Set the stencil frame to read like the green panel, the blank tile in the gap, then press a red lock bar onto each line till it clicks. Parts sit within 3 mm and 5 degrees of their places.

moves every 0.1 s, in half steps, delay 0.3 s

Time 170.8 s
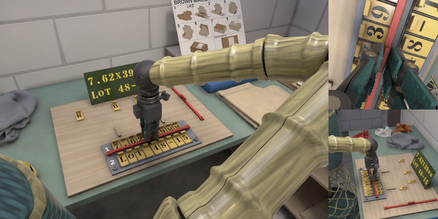C538 R491643397500600500544500410013e583541332

R548498603500564500500e478498530
R553500616500574500500e472498538
R553500618500578500500e466500543
R556500621500578498500e463502548
R554498621502576499500e458502551
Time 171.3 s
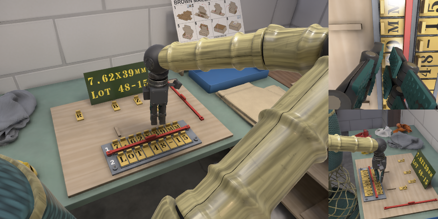C538 R499638415500600500507500400013e580540335

R554500621502578499500e455506555
R553500616502576499500e455512557
R547504607502568499500e455516555
R537512583502552499500e464518547
R525520556503536497500e475518535
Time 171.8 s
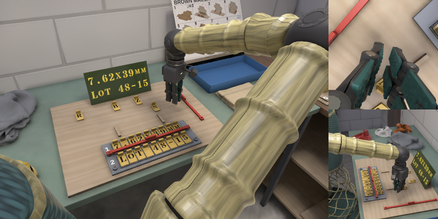C538 R514638448499600499438498422013e569541349

R512518528503520497500e487512519
R504512509e496506507
R500504502e498500500
Re500498498
hold
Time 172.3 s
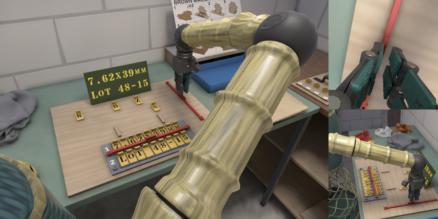C538 R523641468500600499410499455013e561546360

hold
hold
hold
R501502494500500500503
R504504491
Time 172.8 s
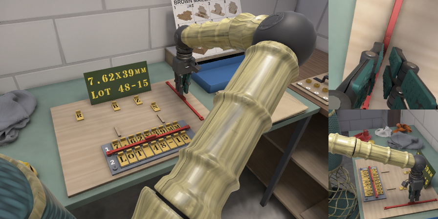C538 R523642468500600500410500455013e561546361

R507512489
R505522489
R504526493
R502524499
R500516500
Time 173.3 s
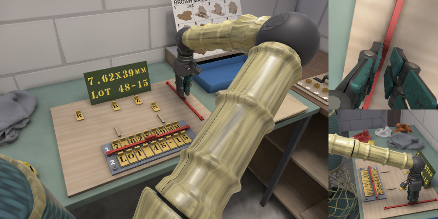C538 R524644466500600500410500455016e562546360

R498508500
R498502500
hold
R500500500
hold
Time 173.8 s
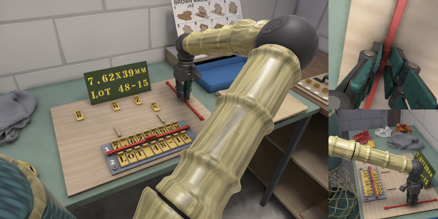C538 R524649466500600500410500455016e562548360

R500500500500502500485
hold
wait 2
R498498500
R498490500
R499480498
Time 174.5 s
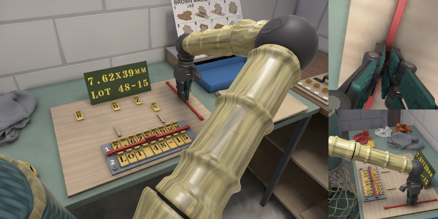C538 R525649466500600500410500456008e562548360

R498462491500504500500
R493448480500510500500e506472477
R483454454500524500500e512462462
R475472426500540500500
R469486403500552502500
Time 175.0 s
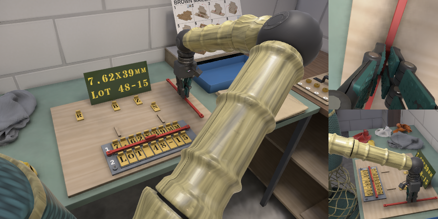C538 R524643464500600500409500458007e562545359

R464492390500560502500e505436437
R461498383498564500500e502436436
R460500379498566501500e493434438
R460498381498564501500e485432438
R460498381498564501500e474432440
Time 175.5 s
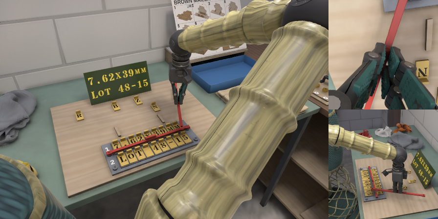C538 R516638440500600501400500503007e565530344

R462500381498566500500e466432440
R462500381498566500500e459432440
R461498385498562501500e453432443
R463500392498558501500e445436447
R472508415498548500500e450452463
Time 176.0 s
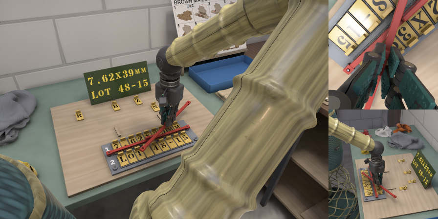C538 R506638407500600501421500561007e559511327

R480516439498534500500e461470482
R488516466498518501500e476484496
R495512488500508502500e491494504
R499506498500502500500
hold
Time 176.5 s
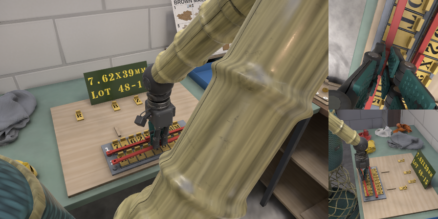C538 R499640384500600500454500589007e546496315

hold
hold
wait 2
R500500502
R501504502
R503506503
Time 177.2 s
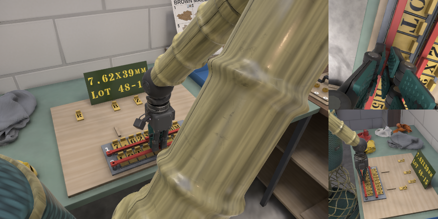C538 R498641383500600500456500590007e544495316

R501506502
R500508500
R500510500
R500510500
R500510500
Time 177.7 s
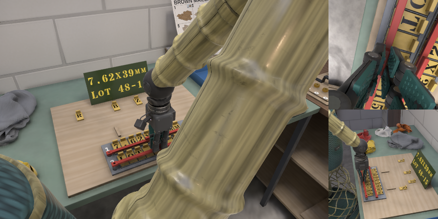C538 R499643384500600500455500590007e544496317

hold
R500504500
hold
hold
hold
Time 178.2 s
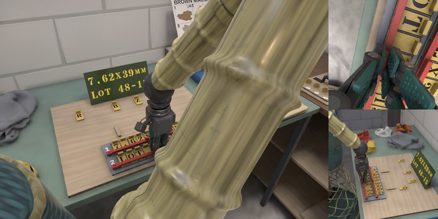C538 R499645384500600500456500590007e543496319

R498502500
R500508500
R500512500
R500518500
R500522500e492506516
R500524500
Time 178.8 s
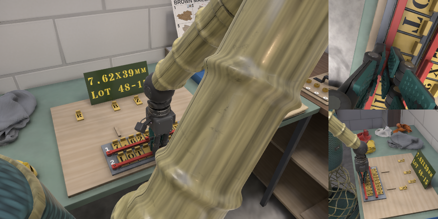C538 R499645383499600500456500590007e543497319

R500524500
hold
hold
hold
R500520500
R500516500
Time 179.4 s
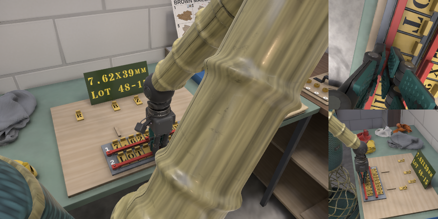C538 R499646383500600500456500590007e544497320

R500510500
R500502500
R500498500
R500496500
hold
R500494500
hold
hold
hold
R500498500
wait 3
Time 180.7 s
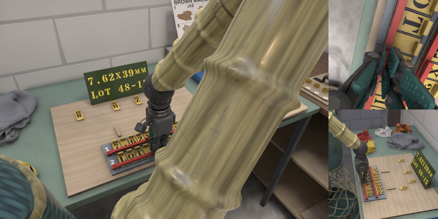C538 R499646383500600500456500590007e543497319

R500500500
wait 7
R500500500500500500533
hold
hold
hold
R498498500
R498494500
R500486500
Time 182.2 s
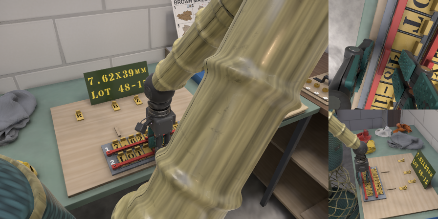C538 R499646384499600500456500590041e543497319

R500468500
R498452500
R499436498e517490449
R501424496e524490438
R505418489e524488430
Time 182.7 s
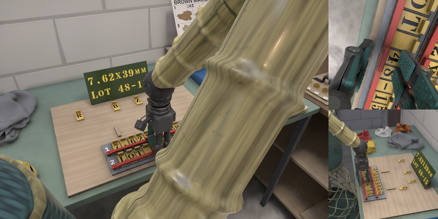C538 R499642384500600500455500590041e544496316

R507420479e521490425
R509430473e520494427
R511442474e518498436
R509464482e513498458
R505482489e505500479
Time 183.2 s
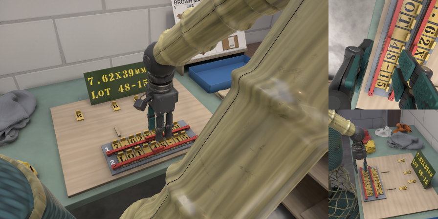C538 R500622381499600500455499590041e549492298

Re501500494
hold
hold
hold
hold
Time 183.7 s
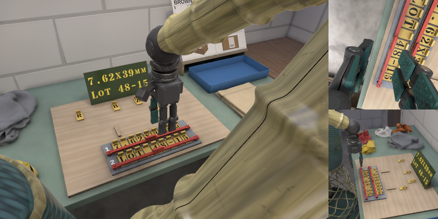C538 R502613376499600500455500589041e552492287

hold
hold
hold
hold
hold
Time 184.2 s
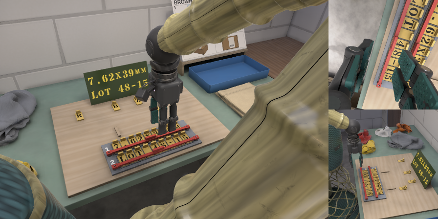C538 R502613376500600500455500589041e552492287

hold
hold
hold
hold
hold
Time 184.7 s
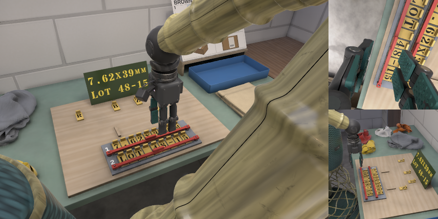C538 R502613376500600500455500589041e552492287

done
